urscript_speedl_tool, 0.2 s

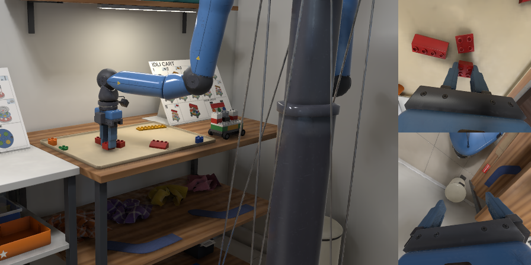R 457 372 1887, 0 100 0, -100 0 -1, 94. L -296 458 1597, 0 100 0, 75 0 -66, 30. Base. Camera 487, 1 25 97, 100 -4 0

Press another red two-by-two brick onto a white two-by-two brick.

speedl(in_tool([0.000, 0.000, 0.000, 0.00, 0.00, 0.00]), a=5) # right
rq_move(0) # right
speedl(in_tool([0.034, 0.009, -0.103, 0.00, 0.00, 0.11]), a=5) # left
rq_move(255) # left
set_base([0.000, 0.000, 0.00])
